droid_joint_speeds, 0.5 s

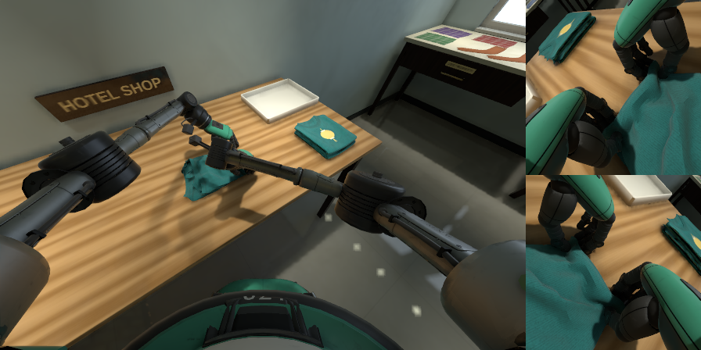R joints 59 1 -78 75 18 -92 102, 506 86 816, -1 11 -99, 86 -51 -6, 5, tips 17 43 120, 20 63 124, 4 64 123, -13 65 122, -28 67 110. L joints 72 17 -67 30 101 -74 -79, 603 148 817, -9 4 -100, -12 99 5, 6, tips 16 -42 119, 20 -62 123, 4 -65 123, -13 -66 122, -28 -69 109. Torso joints 277. Base. Head 0 48. Camera 117 0 1322, 60 0 -80, 0 -100 0

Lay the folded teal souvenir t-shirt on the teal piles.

[-0.01, -0.01, -0.01, 0.00, -0.01, -0.01, 0.01, 1.00, 0.002, 0.007, -0.004, 0.001, -0.008, -0.002, 0.000, -0.007, 0.000, 0.000, -0.007, 0.000, 0.000, -0.006, 0.000, 0.00, -0.01, 0.01, -0.05, 0.00, -0.01, -0.04, 1.00, 0.000, -0.009, -0.001, 0.000, 0.010, 0.000, 0.000, 0.010, -0.001, 0.000, 0.011, 0.000, 0.000, 0.012, 0.000, 0.000, 0.000, 0.000, 0.000, 0.00, 0.00]
